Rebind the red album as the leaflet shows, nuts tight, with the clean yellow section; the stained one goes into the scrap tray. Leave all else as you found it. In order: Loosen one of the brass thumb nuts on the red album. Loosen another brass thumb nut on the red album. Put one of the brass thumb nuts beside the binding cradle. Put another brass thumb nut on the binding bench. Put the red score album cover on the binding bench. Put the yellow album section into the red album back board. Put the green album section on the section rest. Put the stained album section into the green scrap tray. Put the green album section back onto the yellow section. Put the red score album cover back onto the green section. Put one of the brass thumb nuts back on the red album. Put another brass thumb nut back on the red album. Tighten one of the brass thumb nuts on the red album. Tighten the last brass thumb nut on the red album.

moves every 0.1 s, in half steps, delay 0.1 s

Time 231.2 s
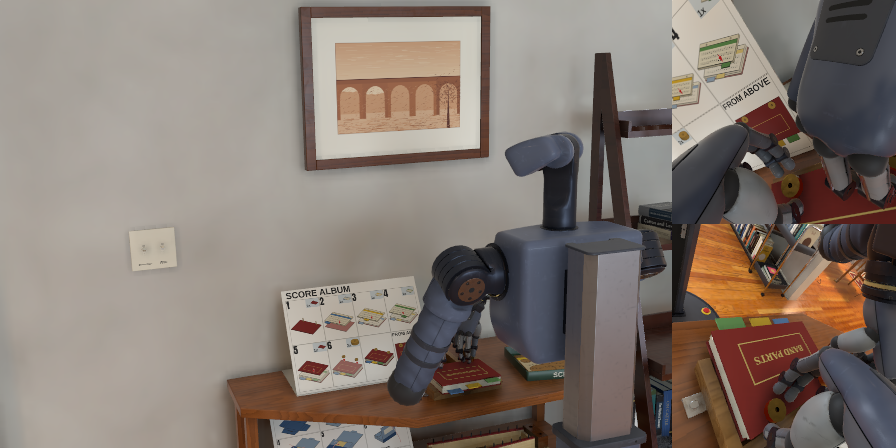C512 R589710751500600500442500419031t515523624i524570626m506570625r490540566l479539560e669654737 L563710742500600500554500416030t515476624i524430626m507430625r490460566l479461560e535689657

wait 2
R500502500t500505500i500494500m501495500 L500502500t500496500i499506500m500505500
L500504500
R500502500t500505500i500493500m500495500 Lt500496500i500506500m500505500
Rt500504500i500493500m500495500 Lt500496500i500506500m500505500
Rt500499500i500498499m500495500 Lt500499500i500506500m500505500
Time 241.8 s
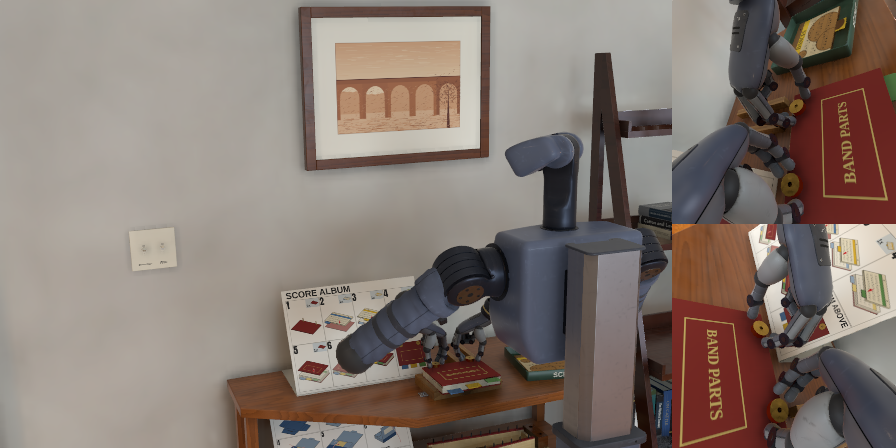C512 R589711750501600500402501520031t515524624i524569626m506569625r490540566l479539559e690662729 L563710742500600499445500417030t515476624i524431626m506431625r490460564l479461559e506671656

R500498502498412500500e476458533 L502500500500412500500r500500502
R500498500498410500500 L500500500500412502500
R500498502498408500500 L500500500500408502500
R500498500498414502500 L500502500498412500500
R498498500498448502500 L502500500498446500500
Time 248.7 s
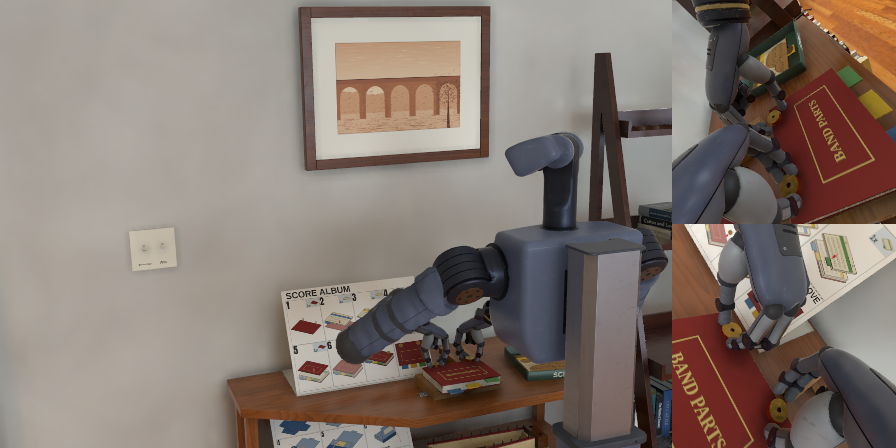C512 R589711751500600500428500569031t515524624i524570626m506569625r490540566l479539559e687669724 L563711742500600500409500459016t515470624i524439625m506438625r490457556l478458551e505665664

R500500500500536500500 L500500500498536500500
R500500500500548500500 L500500500498548500500m499508497
R500500498500546500500 L500500500500548500500
R500500498502526500500 L500500500500526500500
L500500500500508500500
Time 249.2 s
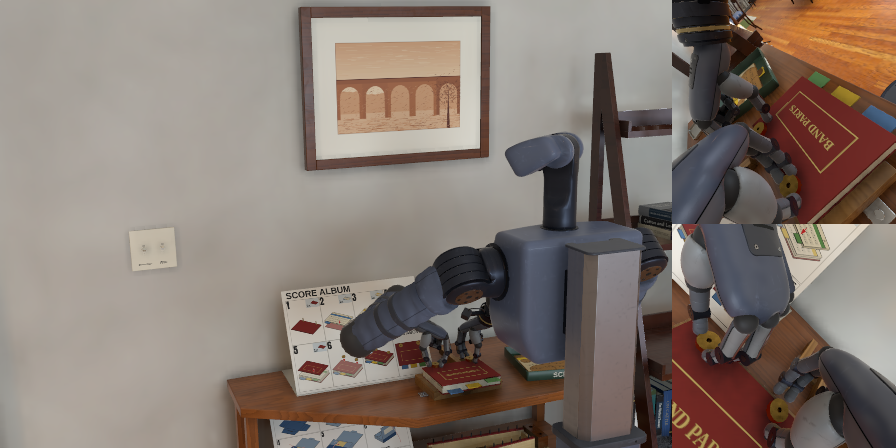C512 R589711750499600500456500590031t515524624i524570626m506569625r490540566l479539559e680673722 L563711742500600500400500493016t515470624i523438626m506439625r490457556l478458551e508664672

R500500500
R500500500500500498500
hold
hold
R500500500500516500500 L500500500500516500500
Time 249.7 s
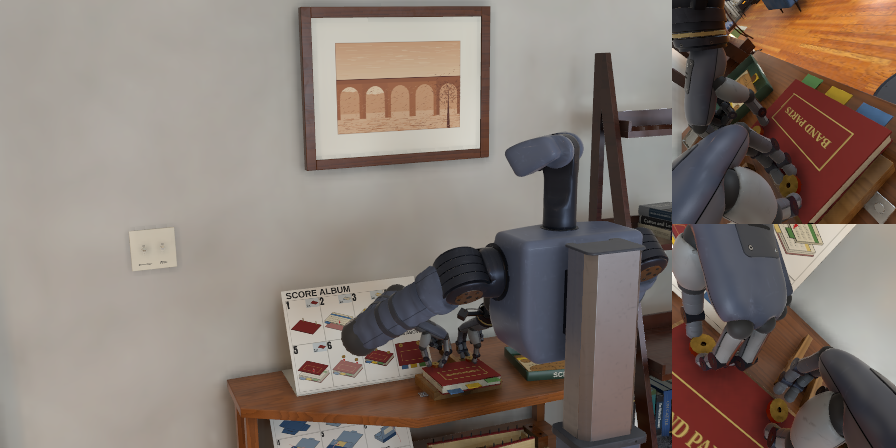C512 R589711751500600500457500590031t515524624i524570626m506569625r490540566l479539559e680673722 L563711742500600500400500494016t515470624i523438626m506439625r490457556l478458551e508664672

R500500500500534500500 L500500500500534500500
R500500500500546500500 L500500500500546500500
R500500500500550500500 L500500500500550500500
R500500500500532500500 L500500500500534500500t499480493
R500500500500512500500
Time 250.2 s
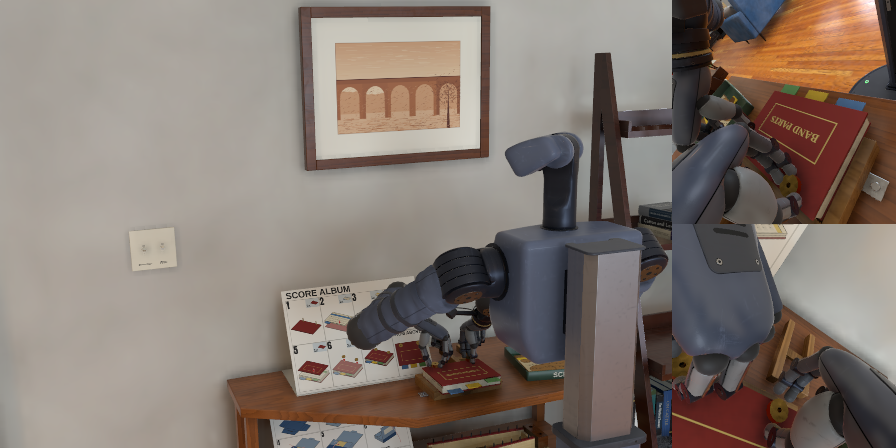C512 R589711751500600500487500599031t515524624i524570626m506569625r490540566l479539559e672677718 L563711742500600500403500525016t516470624i523438626m506439625r490457556l478458551e512662679

Re497494505
hold
hold
Lt498485496i499510497m500505499
Lt499495499i500503499m500502500
R500498500500498500500 L500498500500498500500t500501500i500499500m500499500
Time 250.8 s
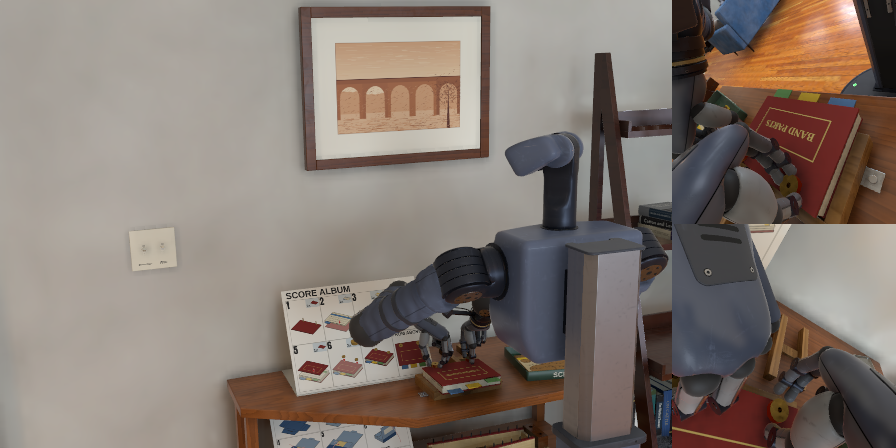C512 R589711751500600500492500600031t515524624i524570626m506569625r490540566l479539559e671677719 L563711742500600500405500530016t516470624i523438626m505439625r490457556l478458551e513661680

R500496500500490500500 L500496500500492500500t500502500i499498500m500498500
R500496500500458500500 L500498500500460502500t500503500i499497500m500497500
R500498500500424500500 L500498498500424502500t500504500i500496500m500496500
R502500500500408500500 L500498498500408500500t500504500i500493500m500494500r500502504l500501501
R502498498500404500500e569450534 L500498500502404500500t499502500i501495500m501495500r500501504l501502505
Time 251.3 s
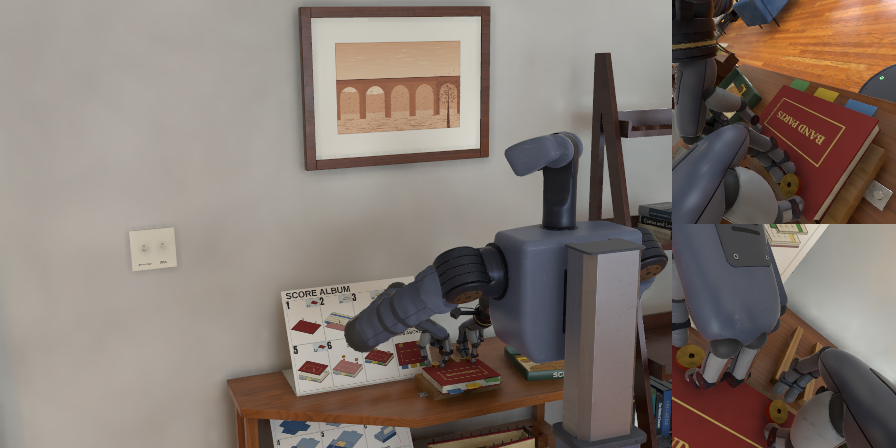C512 R589710751501600500463501593031t515524624i524570626m506569625r490540566l479539559e678674721 L563710742499600500400499500024t516474624i523434626m505435625r490457556l478458551e509663673

R500498500498402502500 L500500500502404500500i500498500r500502507l500501504
R500500502498404502500 L500500500502404498500l500501503
R502500502498408502500 L500500500502408498500i500501500r500500503l500500502
R502498502498412502500 L502500498500414500500r500500502
R500498502498416502500e485454531 L502500500500416500500r500500502l501500502
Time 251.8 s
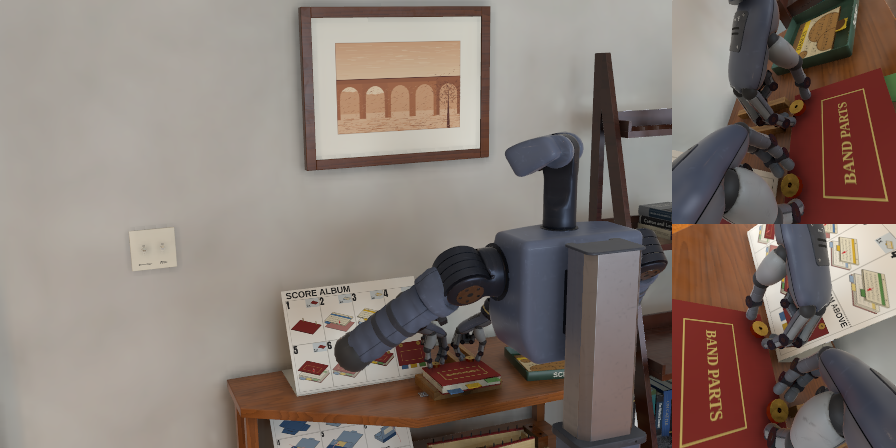C512 R589710750501600500402501521031t515524624i524570626m506569625r490540566l479539559e690658732 L563710742500600500444500417031t515476624i523430626m506430626r490459563l478460556e505670656

R498498502498416502500 L500500502500416502500r500500502
R498498502500412500500 L500500500500412502500l500500502
R500500500500408500500 L500500500500408502500r500500501l500500502
R500498498498424502500 L500500500498422500500
R498498498498460502500 L500500500498458500500
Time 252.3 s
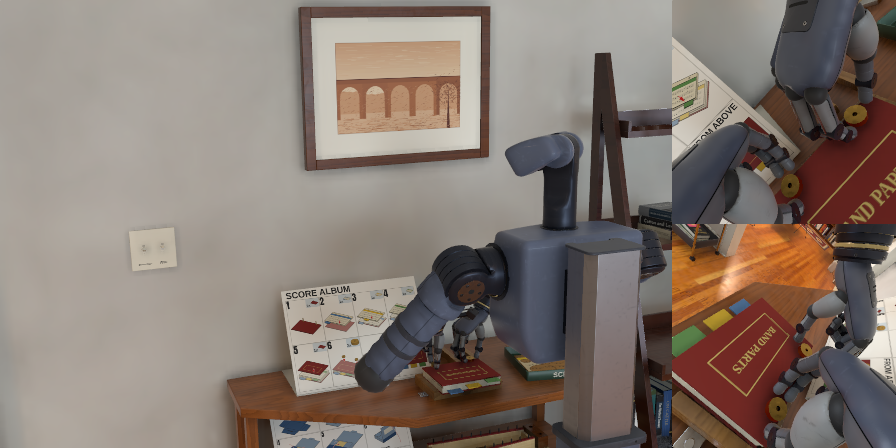C512 R589710751501600501414501450031t515524624i524570626m506569625r490540566l479539559e680653736 L563710742500600500514500401030t515476624i523430626m506430626r490459566l478461559e517681655

R500498500500488500500
R500500500
R500500500
R500502500 L502502500t500495500i500507500m500505500
R500504502 L502504500
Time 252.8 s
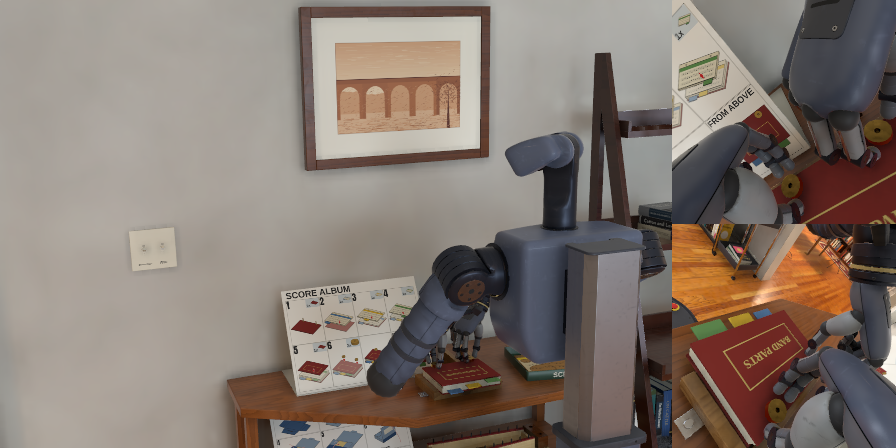C512 R589710750500600500424500435031t515524624i524570626m506569625r490540566l479539559e676653737 L563710742500600500532500405030t515476624i523431626m506431626r490460566l478461560e522684657

R500504500 L500504500t500495500i500507500m500506500
Lt500496500i500507500m500506500
R500500500500502500500 Lt500501500i500502500m500506500
L500500500500502502500t500498499i500504499m500502499
R500500500500502500500 Lt501489497i499507497m500504497r500500498l501500499
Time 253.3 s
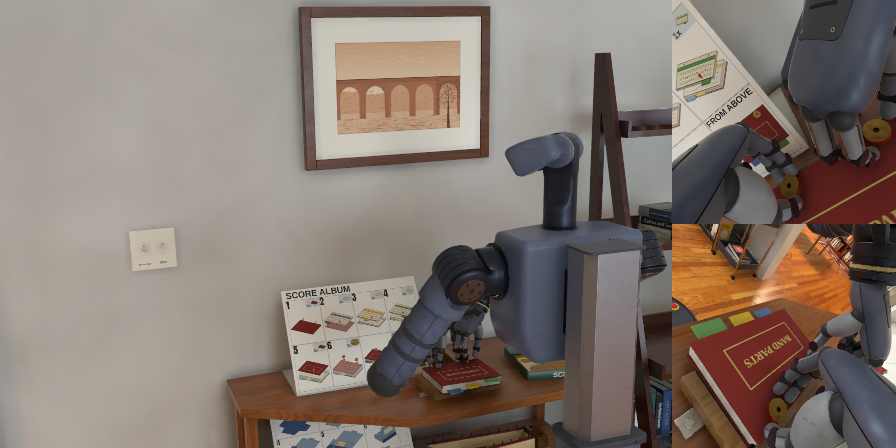C512 R589711751500600500424500435031t515524624i524570626m506569625r490540566l479539559e676653737 L563711742500600500532500405019t515472625i524438627m506438626r490460566l478461560e523684657

R500500498500504500500 L500500498500504500500t502480494i498510496m499507496r500500497l501500497
R502500498500512500500 L500500498500512500500t501484495i498508497m499506497
R500498500500526500500 L500500498500526500500t501485496r500500497l501500497
R500498500500538500500 L500500500500538500500t501484495i498511497m500507497r500500497
R500500500500544500500 L500500500500546500500t500482494i498512496m500508497l500500498
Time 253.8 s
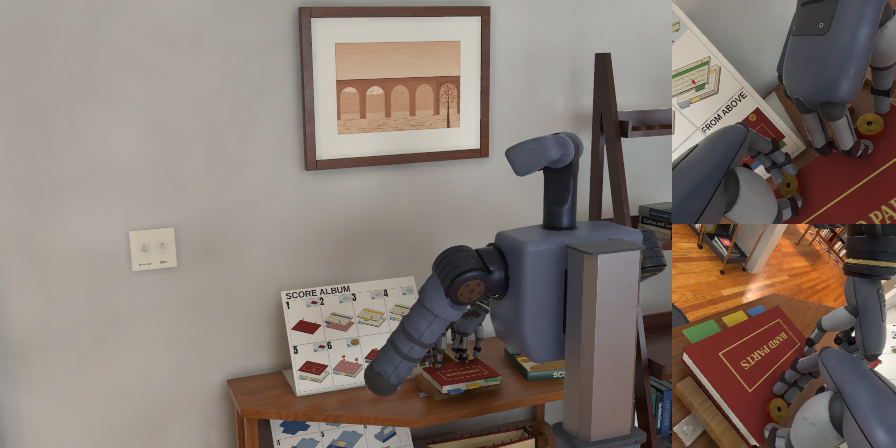C512 R589711751500600500417500444031t515524624i524570626m506569625r490540566l479539559e678654736 L563711742499600500521500402017t516470624i524438626m506439625r490460563l479460557e520682656

R500500498500538500500e530496496 L500498498500540500500t499480494i498513496r500500497l500500498
L500498498500520498500t499480493l500500498
L500500500t498480493r500499497l500499498
R500500500500500500500 Ll500499498
hold
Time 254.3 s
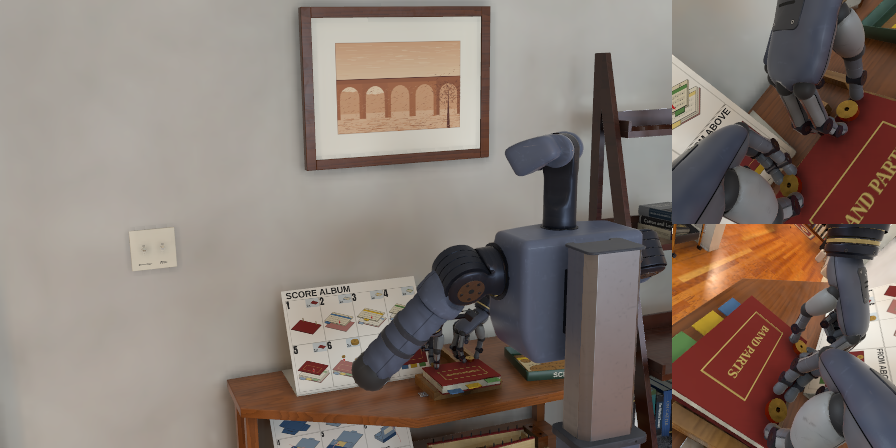C512 R589711751500600500406500466031t515524624i524570626m506569625r490540566l479539559e684653735 L563711742500600500496500400016t517470624i523438626m505439625r490460559l479460553e514678654

R502500500500508500500 L500500500500508500500t497480493r500499498l500499499
R502502500500522500500 L500500500500524500500
R500502500500538500500 L500500500500538500500
R500500500500550500500 L500500500500550500500t496480493r499498499l500499499
R500498500500544500500 L500500500500546500500
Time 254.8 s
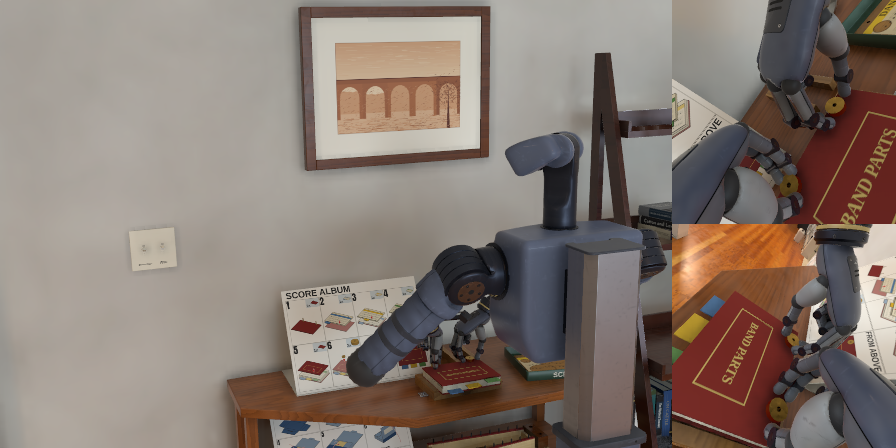C512 R589711751500600500401500487031t515524624i524570626m506569625r490540566l479539559e687654735 L563711742500600500476500403016t517470624i523438626m505439625r490458556l478459551e510676654

R500498500500524500500 L500500500500524500500
hold
hold
hold
R500500500500516500500 L500500500500518500500
R500500500500534500500 L500500500500536500500
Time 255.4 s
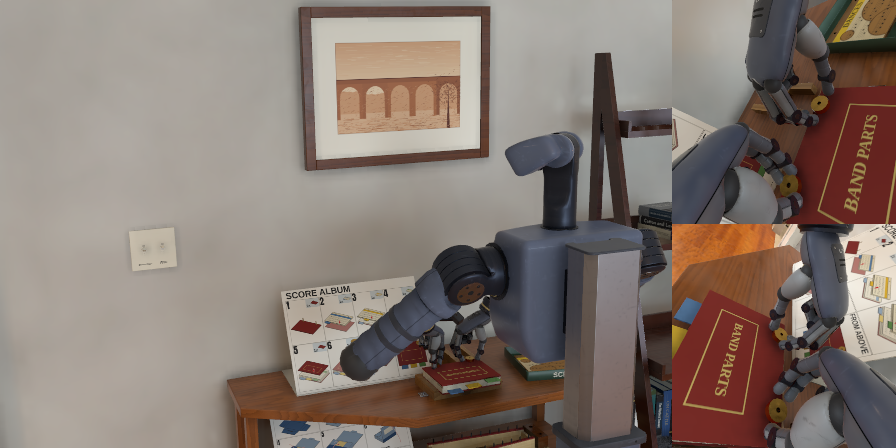C512 R589711751500600500400500504031t515524624i524570626m506569625r490540566l479539559e690655733 L563711742500600500459500409016t516470624i523438626m505439625r489457556l478458551e506671655

R500500500502546500500 L500500500500548500500t495480493
R500500500502550500500 L500500500500550500500
R500500500500534500500 L500500500500534500500
hold
hold
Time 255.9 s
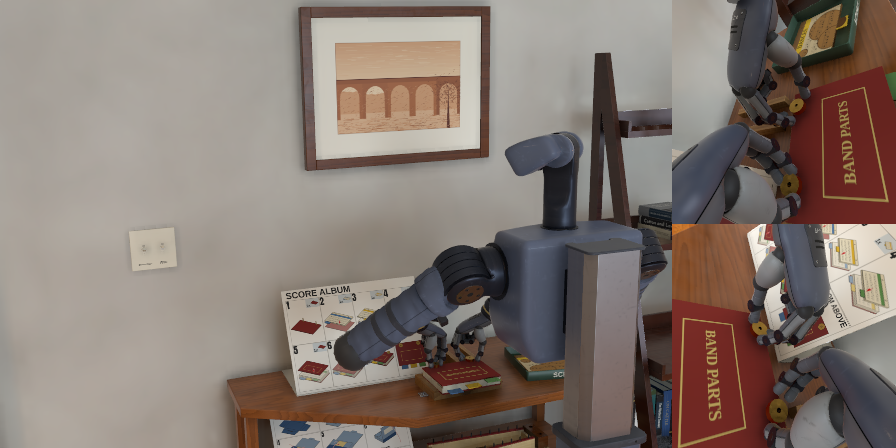C512 R589711751500600500407500538031t515524624i524570626m506569625r490540566l479539559e691659731 L563711742499600500431500428016t514469624i524438626m505439625r489457556l478458551e503667659

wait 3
R500500498 Lt499481494i498514495m501507497
hold
R502500498
hold
hold
Lt499485495i498510496m500505498
Lt500495499i499503499m500502499
R500498500500498500500 L500498498t500501500i500499500m500499500
R500496500 L500496498500500500500t500502500i500498500m500498500
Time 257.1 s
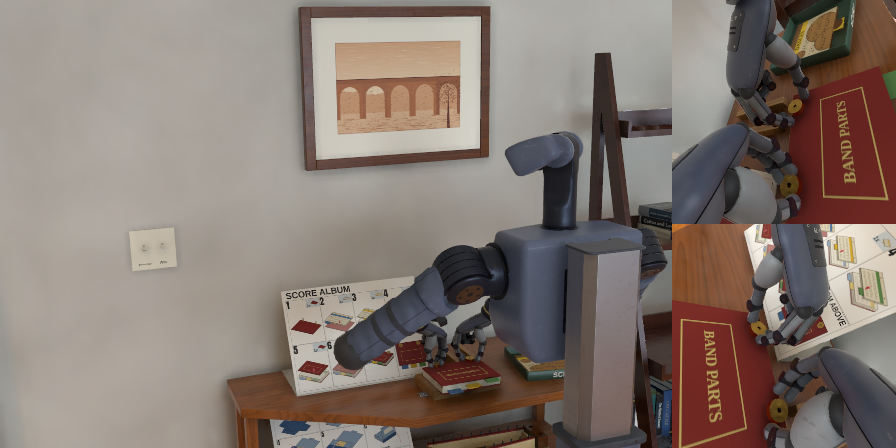C512 R589711750500600500408500538031t515524624i524570626m506569625r490540566l479539559e691659731 L563711742499600500430500428017t514470624i524438626m506439625r489457556l478458551e503667659

L500496498500498500500t499503500i500497500m500497500
R500498498500498500500 Lt500504500i500496500m500496500
Lt500505500i500493500m500493500r500502504l501502503
Lt501502500i500495499m500495500l501503505
Lt501501500i500498499r500502507l500501503
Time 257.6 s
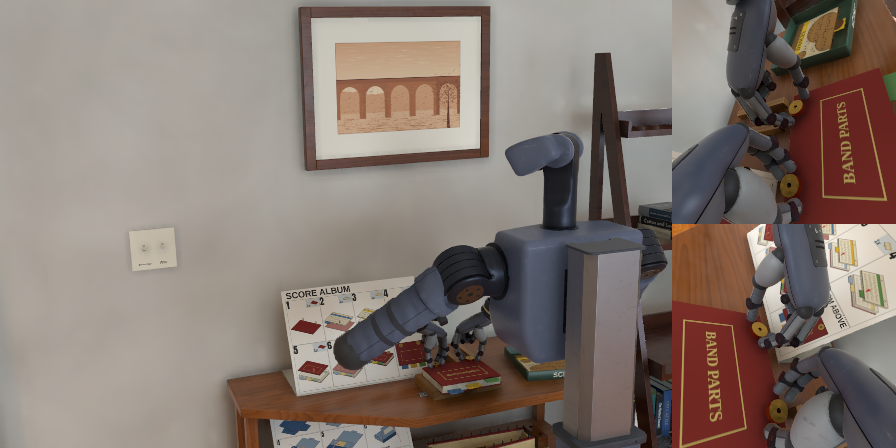C512 R589710750501600500407501537031t515524624i524570626m506569625r490540566l479539559e691658731 L563710742500600500431500428028t514475624i524432626m506433625r490457556l478458551e503667659

Lr500500504l501502503
Lr500500504l501502503
hold
Rt500504500i500495500m500496500 Lt501496500i500503500m500504500r500501503l500499503
Rm500495500 L500502500t501495500i500504500m500505500l500499502
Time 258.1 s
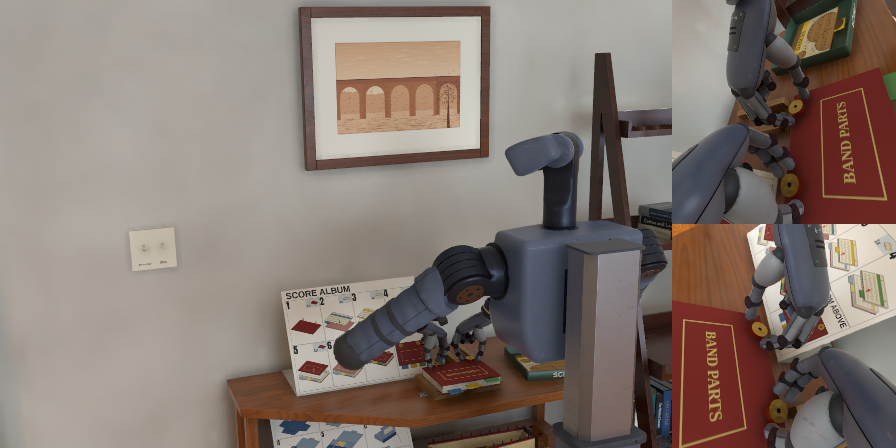C512 R589710750501600500407501537029t515525624i524568626m506568625r490540566l479539559e691658731 L563710742499600500431500428030t515476624i524431625m506431625r490459565l479462558e503667659

R500502500t500504500i500494500m500495500 L500504500i500504500m500505500
Rt500504500i500494500m500495500 Lt500496500i500504500m500505500
R500502500t500499500i500494500m500495500 Lt500497500i500504500m500505500
Ri500496500m500495500 Lt500496500i500504500m500502500
R500502500500502500500t501505499i500497499m500498499 Lt500501500i500502500m500499500
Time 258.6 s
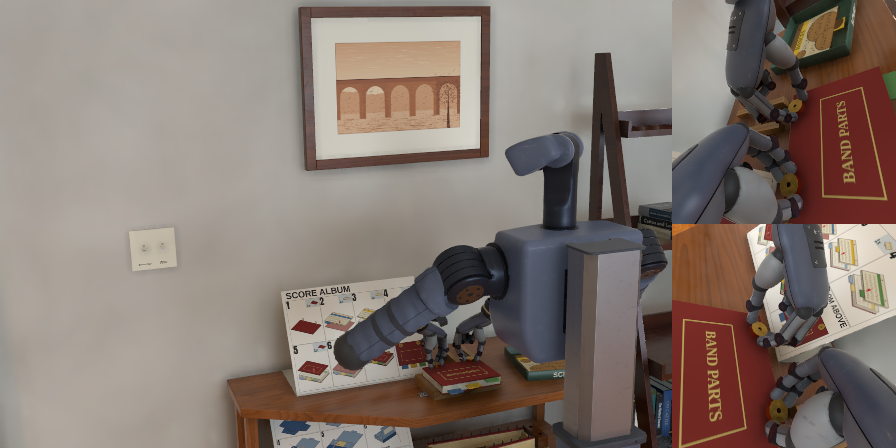C512 R589710750500600500407500537020t515526624i524561626m506562626r490540566l479539559e691658731 L563711742499600500431500428019t515471624i524436625m506437626r490460566l478461559e503667658

Rt501515496i499494497m500496497r500500498l500500498 L500500500t500493498i499502499m500504498r500500499
Rt502523494i498491497m500493496r500500497 Lt501485496i498506498m500508497r500500497l501500498
Rt502522493i498490497m500491496l501500497 L500500500500502500500t501485496m500509497
R500500500500502500500t503521493r500500497 Li499507498r500500497l501499497
R500500500500504500500i498489496m500490496r500500497l501501498 L500500500500502500500r500500497
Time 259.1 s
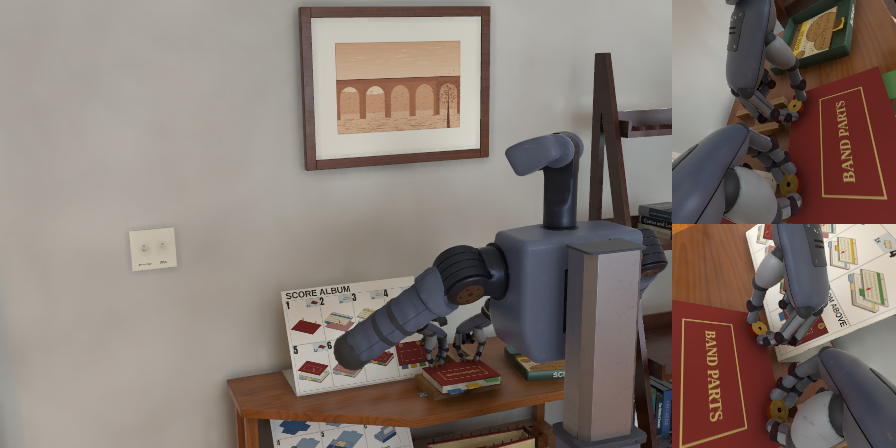C512 R589711750500600500407500538017t514529624i524560626m506561625r490540563l479539556e691659731 L563711742499600500430500428017t515470624i523437625m507438625r490460563l479461557e503667659

R500500500500506500500l500500498 L500500500500506500500l501500498
R500500500500514500500r500500497l500500498 L500500500500514500500r500500497l500500498
R500500500500524500500 L500500500500524500500
R500500500500530500500r500501497l500501498 L500500500500530500500r500499497l500500498
R500500500500532500500 L502500500498532500500
